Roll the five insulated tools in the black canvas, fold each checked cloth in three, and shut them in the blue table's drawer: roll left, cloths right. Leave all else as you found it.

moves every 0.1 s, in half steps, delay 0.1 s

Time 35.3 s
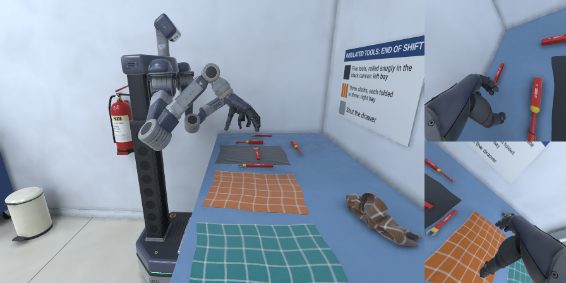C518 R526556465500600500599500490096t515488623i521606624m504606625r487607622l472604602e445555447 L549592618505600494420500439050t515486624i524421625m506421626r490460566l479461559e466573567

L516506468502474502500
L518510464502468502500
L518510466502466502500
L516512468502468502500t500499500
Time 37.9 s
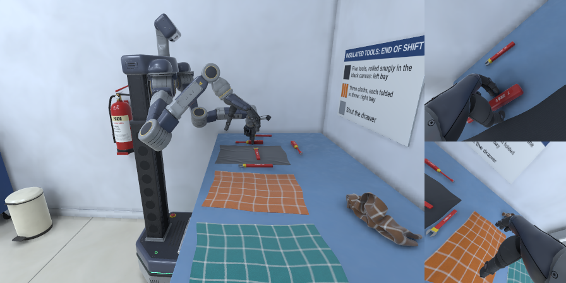C518 R526556465500600500599500490096t515488623i521606624m504606625r487607622l472604602e445555447 L560612599500600500489500401042t515482624i524425625m506424625r490460566l479461559e478563562

Lt500496500i500505500m500505500
Li500504500m500505500
Lt500497500i500505500m500505500
Lt500497500i500505500m500505500
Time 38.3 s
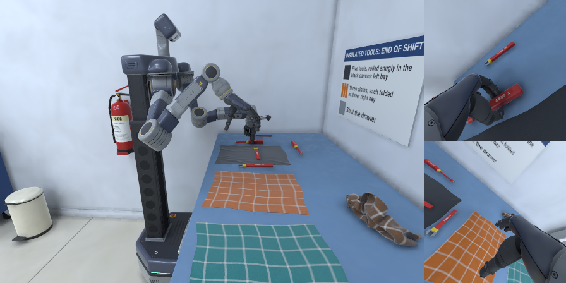C518 R526556465500600500599500490096t515488623i521606624m504606625r487607622l472604602e445555447 L560612599500600500489500401030t515477624i524432625m506432625r490460566l479461559e478563562

Lt500496500i500505500m500505500
Lt500496500i500505500m500505500
Lt500496500i500505500m500505500
Lt500494499i499503499m500502499r500500499
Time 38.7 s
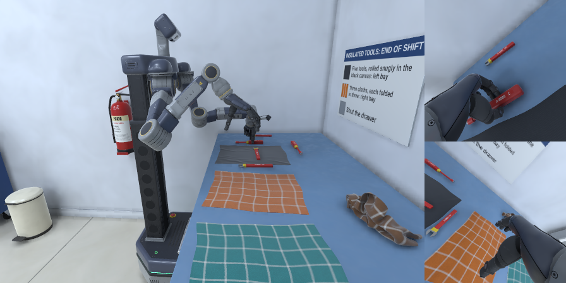C518 R526556465500600500599500490096t515488623i521606624m504606625r487607622l472604602e445555447 L560612599500600500489500401022t515474624i524437626m506437626r490460566l479461559e478563562

Lt501482495i498507497m500507496r500500497l500500498
Lt503471489i498512495m500512493
Lt503470488i498514494m499513493r500500497l501500497
Lt503470489i498515495m499515494r500500497
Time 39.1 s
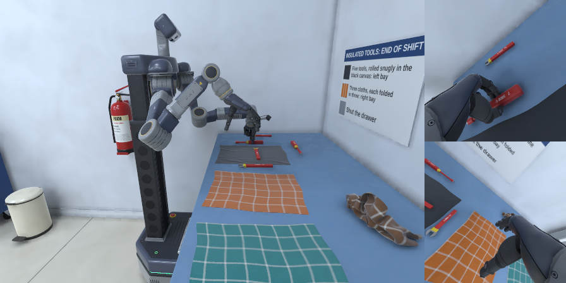C518 R526556465500600500599500490096t515488623i521606624m504606625r487607622l472604602e445555447 L560612599500600500489500401018t515471624i524438625m507438625r490460564l479461557e478563562

Lr500500497l501499498
Lr500500497l500500498
Lt503470488m499515493r500500497l500500498
hold
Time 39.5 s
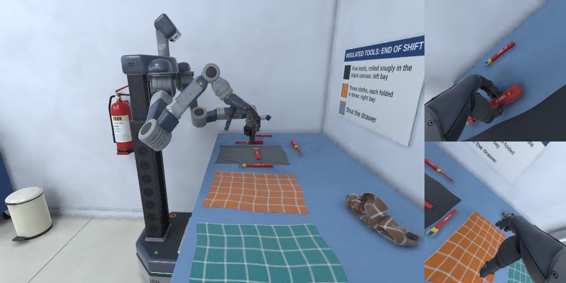C518 R526556465500600500599500490096t515488623i521606624m504606625r487607622l472604602e445555447 L560612599500600500489500401018t515471624i524438625m507438625r490460560l479460554e478563562

Lr500499497l500499498
L498492500
L498484500500502500500
L498472500500504500500r499499499l500499499
L498466498500504500500e498486488
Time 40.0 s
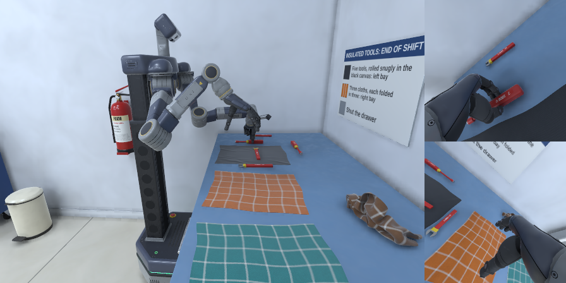C518 R526556465500600500599500490096t515488623i521606624m504606625r487607622l472604602e445555447 L560611598500600500489500401018t515471624i524438625m507438625r490459557l479459552e478563561

L498466496500508500500e496486488
L498470492500510500500r500498499
L496476488500520500500
L494484484500528500500
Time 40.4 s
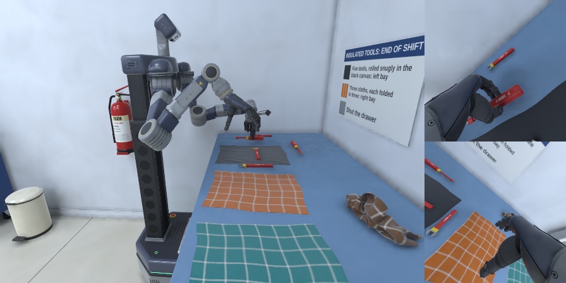C518 R526556465500600500599500490096t515488623i521606624m504606625r487607622l472604602e445555447 L560604597500600500483500401018t515471624i524438625m507438625r490458556l478458551e477560559

L494490478500532500500
L494492472500532498500
L492492468500532498500
L492492464500532500500e468504494
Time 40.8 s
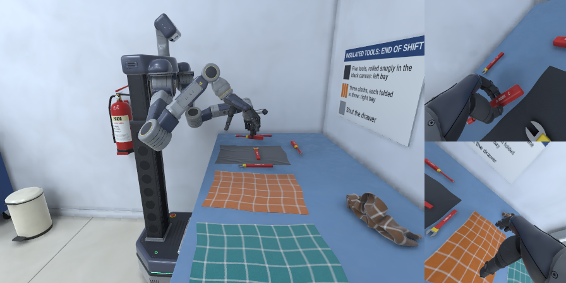C518 R526556465500600500599500490096t515488623i521606624m504606625r487607622l472604602e445555447 L559601592500600500461500408018t515471624i524438625m507438625r490457556l478458551e470563559

L492494460500534500500e470500494
L490494456498532500500
L490494456498532500500
L490496458500532500500
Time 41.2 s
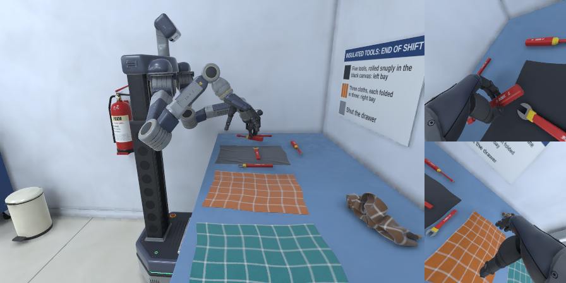C518 R526556465500600500599500490096t515488623i521606624m504606625r487607622l472604602e445555447 L557600583500600500439500421018t515471624i524438625m507438625r490457556l478458551e463564558

L490498458500532500500
L492498458500532500500
L492498458500534500500
L492498460498534500500
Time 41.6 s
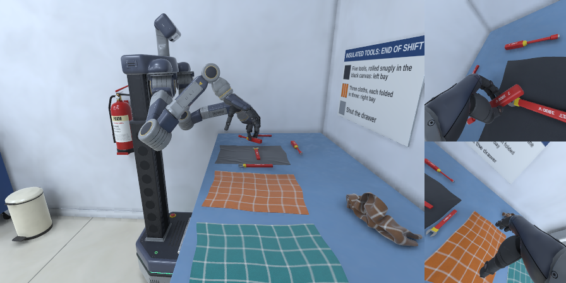C518 R526556465500600500599500490096t515488623i521606624m504606625r487607622l472604602e445555447 L555600573500600500421500438018t515471624i524438625m507438625r490457556l478458551e457566559

L492500462498532500500e484502502
L492502462500532500500e486502500
L492502462500532500500
L494504462500532500500
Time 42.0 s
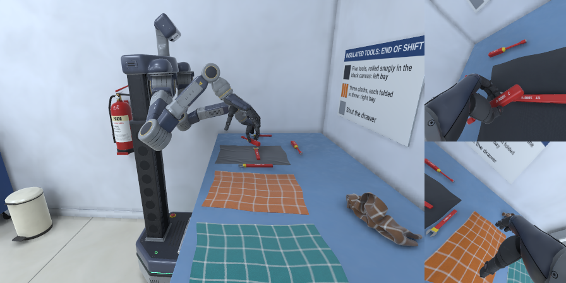C518 R526556465500600500599500490096t515488623i521606624m504606625r487607622l472604602e445555447 L554600564500600500408500460018t515471624i524438625m507438625r490457556l478458551e453567560

L494506462498532500500
L492508462498532498500
L492508460500532498500
L494508460500532500500
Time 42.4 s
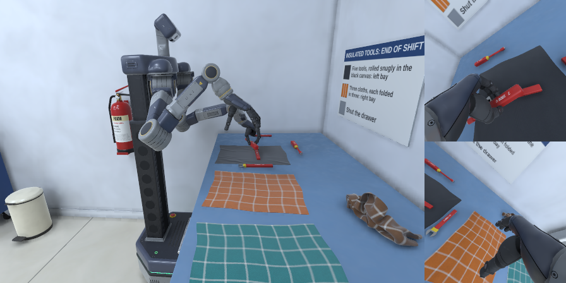C518 R526556465500600500599500490096t515488623i521606624m504606625r487607622l472604602e445555447 L553602555500600500401500484018t515471624i524438625m507438625r490457556l478458551e451569562

L494510466498528500500
L494510472498524500500
L496506480500518500500e500498498
L496502488500512500500
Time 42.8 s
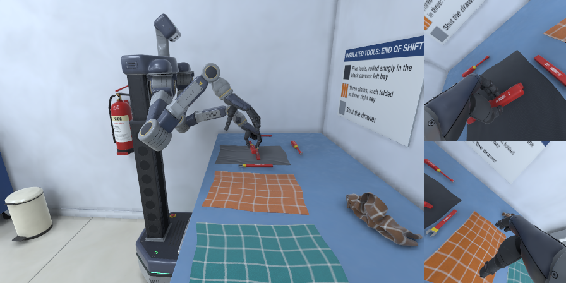C518 R526556465500600500599500490096t515488623i521606624m504606625r487607622l472604602e445555447 L551604546500600500400500505018t515471624i524438625m507438625r490457556l478458551e451571564

L496500494
hold
hold
L500506502
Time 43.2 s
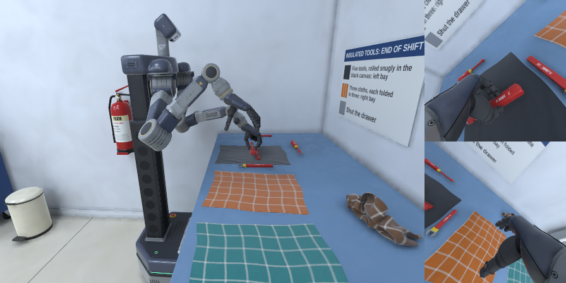C518 R526556465500600500599500490096t515488623i521606624m504606625r487607622l472604602e445555447 L551605544500600500401500511018t515471624i524438625m507438625r490457556l478458551e451570563

L500514502
L500518502
L500516502t504470488
L500516502
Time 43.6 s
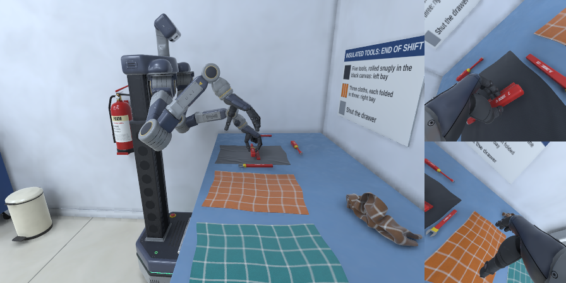C518 R526556465500600500599500490096t515488623i521606624m504606625r487607622l472604602e445555447 L552608544500600500401500511018t515471624i524438625m507438625r490457556l478458551e451571564

L500516500
hold
hold
L498498502
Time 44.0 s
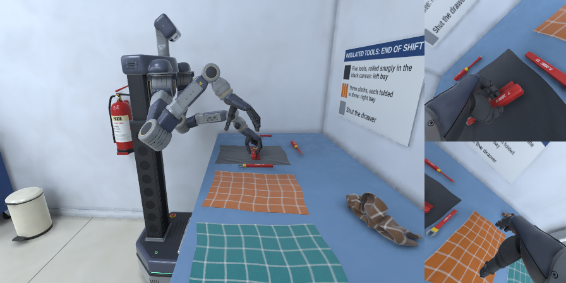C518 R526556465500600500599500490096t515488623i521606624m504606625r487607622l472604602e445555447 L552611544500600500401500511018t516471624i524438625m507438625r490457556l478458551e451572565

hold
Lt503477492i498512496m499512495
Lt501492498i499504499m500504498
Lt500501500i500499500m500499500
Lt500502500i500498500m500498500
Lt500502500i500497500m500497500
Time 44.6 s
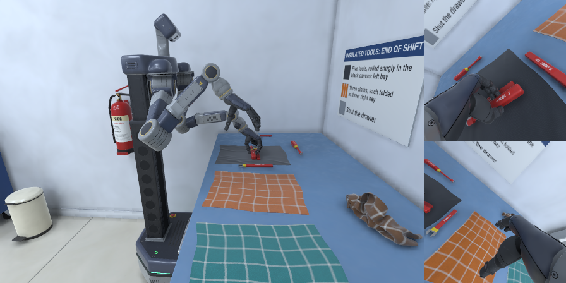C518 R526556465500600500599500490096t515488623i521606624m504606625r487607622l472604602e445555447 L552611544500600500401500511021t516473624i524437626m507437625r490457556l478458551e451572565

Lt500503500i500496500m500496500
Lt499504500i500494500m500494500r500502504l500501502
Lt499502500r500501503l500502505
Lr500502506l500501504
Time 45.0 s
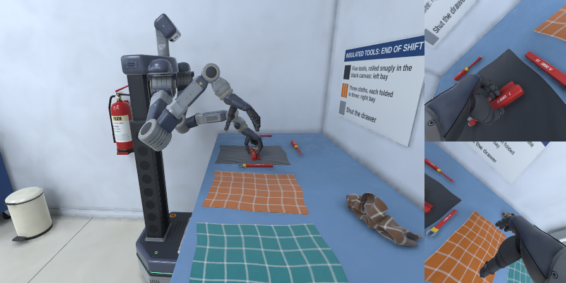C518 R526556465500600500599500490096t515488623i521606624m504606625r487607622l472604602e445555447 L552611544500600500401500511029t516476624i524432626m507432625r490458557l478459552e451572565

Lr500500504
Lr500500504l501500502
Lr500500502
Lr500500502l500500502
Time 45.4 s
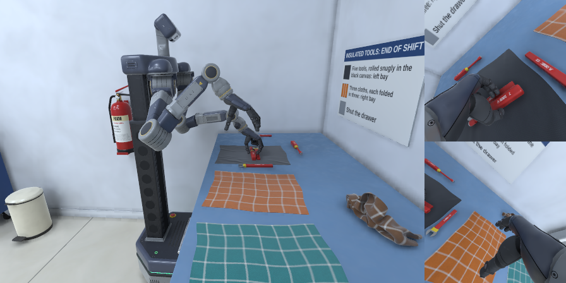C518 R526556465500600500599500490096t515488623i521606624m504606625r487607622l472604602e445555447 L552611544500600500401500511033t515477624i524430626m507430625r490459563l478460557e451572565

Lr500500502l500500502
hold
Lr500501501
L498494502r500501501l501501501
L500486502t500501500i500499500m500499500
L500474504
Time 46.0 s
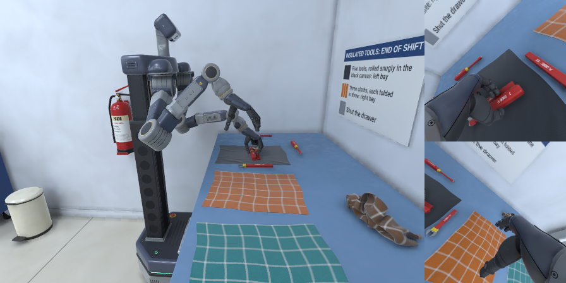C518 R526556465500600500599500490096t515488623i521606624m504606625r487607622l472604602e445555447 L552610544500600500401500511033t515477624i524430626m507430625r490460566l479461560e451572565

L502468504t500502500i500498500m500498500
L504466506
L510468508500500498500t500503500i500497500m500497500
L526472514
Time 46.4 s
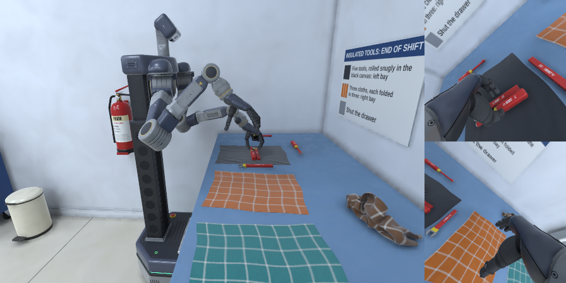C518 R526556465500600500599500490096t515488623i521606624m504606625r487607622l472604602e445555447 L553603545500600500401500511036t515479624i524427626m507428626r490460566l479461560e452570563

L544476524500500496500t500503500i500497500m499497500e538480484
L564480534
L580482540498500496500t500503500i500497500m500497500
L590484546498500494500
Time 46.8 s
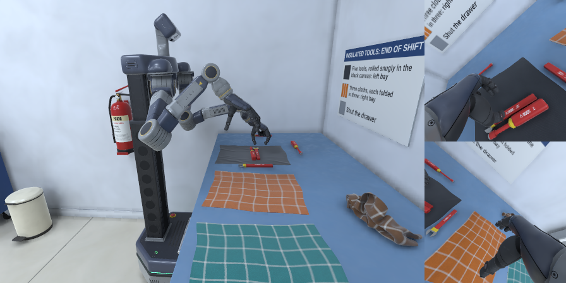C518 R526556465500600500599500490096t515488623i521606624m504606625r487607622l472604602e445555447 L565598550502600500401502511043t515482624i524424626m506424626r490460566l479461560e460566560

L594486548500500494500t500503500i500497500m500497500
L590490546500500494500e582472508
L584492542498500494500t500502500e574472512
L576498538498500494500e568478518
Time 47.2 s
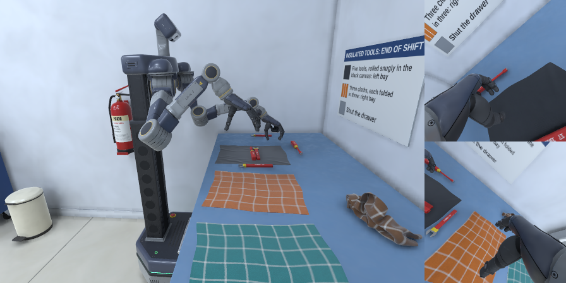C518 R526556465500600500599500490096t515488623i521606624m504606625r487607622l472604602e445555447 L585596560506600500401506511049t515485624i524421626m506421626r490460566l479461560e479561561

L570502536e562480524
L568508534500500496500e560482530
L568512532498500494500e558482534
L564518532498500494500e556482538
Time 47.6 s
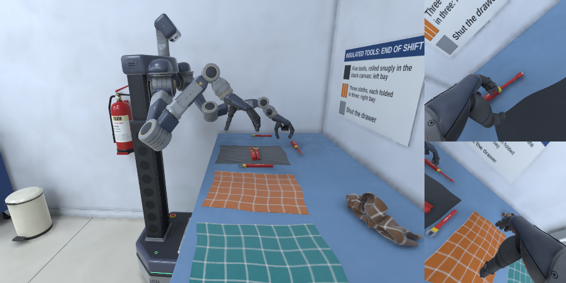C518 R526556465500600500599500490096t515488623i521606624m504606625r487607622l472604602e445555447 L602597567508600500401508511050t515486624i524421626m506421626r490460566l479461560e493556566

L562522532
L554522528500500496500
L544520522
L532516514498500496500
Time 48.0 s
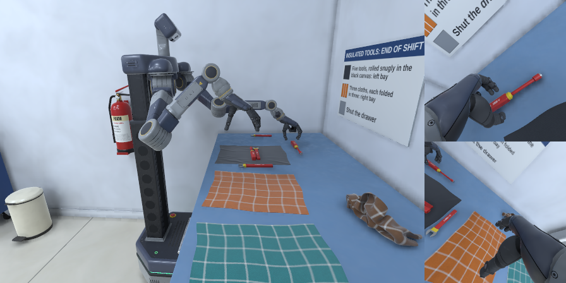C518 R526556465500600500599500490096t515488623i521606624m504606625r487607622l472604602e445555447 L615602573510599499401510511050t515486624i524421626m506421626r490460566l479461560e506552575

L520510510
L508504506
hold
hold
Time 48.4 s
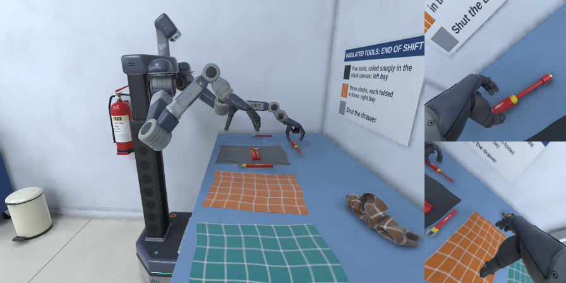C518 R526556465500600500599500490096t515488623i521606624m504606625r487607622l472604602e445555447 L620604575512599499401512511050t515486624i524421626m506421626r490460566l479461560e510550580

hold
L498510502t500499500i500501500m500501500
L500520502500500502500
L500522502t500494499i499503499m500503499r500500499l500500499
L502520502500500502500t500498500i500502500m500502500r500500499l500499500
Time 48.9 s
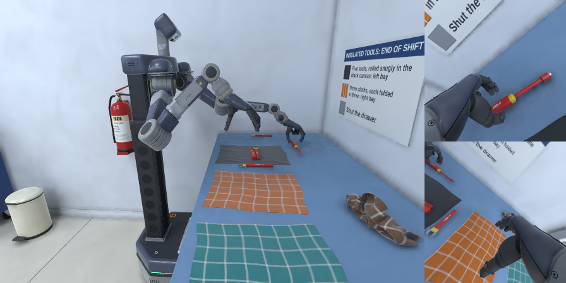C518 R526556465500600500599500490096t515488623i521606624m504606625r487607622l472604602e445555447 L620607575511599499401511511048t515485624i524422626m506422626r490460566l479461560e511550581

L502522500500500504500t500496500i500503500m500503500
L502518502t500501500i500501500m500501500r500500501
L498510502t500501500
Li500499500m500499500l500501500
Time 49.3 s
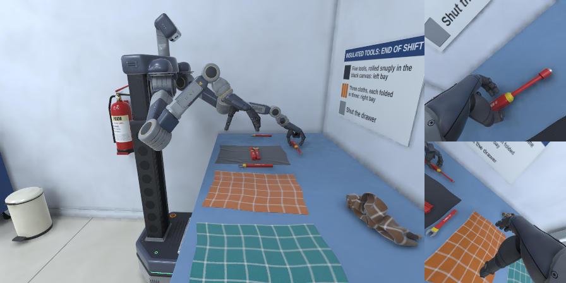C518 R526556465500600500599500490096t515488623i521606624m504606625r487607622l472604602e445555447 L621612575509600499401509511042t515482624i524425625m506425625r490460566l479460560e514550586

hold
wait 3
L496498504
L496496504
hold
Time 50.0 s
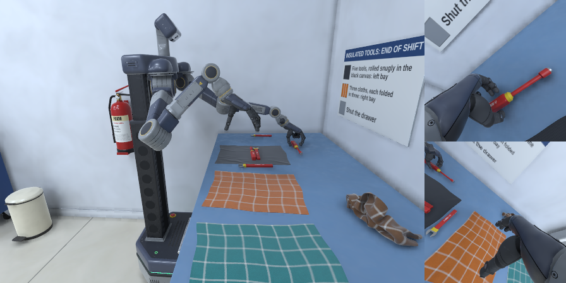C518 R526556465500600500599500490096t515488623i521606624m504606625r487607622l472604602e445555447 L621612575509600499401509511044t515483624i524424625m506424625r490460566l479461560e514550586

hold
Lt500496500i500504500m500504500
Lt500495500i500505500m500505500
Li500505500m500505500
Lt500496500i500505500m500505500
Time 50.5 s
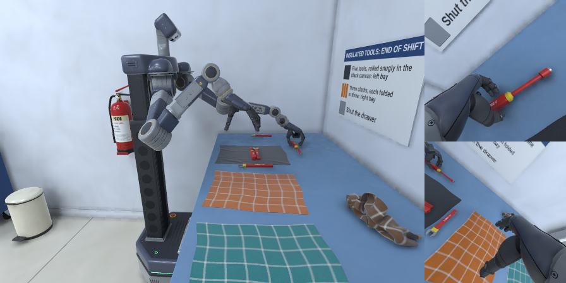C518 R526556465500600500599500490096t515488623i521606624m504606625r487607622l472604602e445555447 L621612575509600499401509511038t515480624i524427625m506427625r490460566l479461560e514550585

Li500505500m500505500
Lt500497500i500505500m500505500
Lt500497500i500505500m500505500
Lt500496500i500505500m500505500
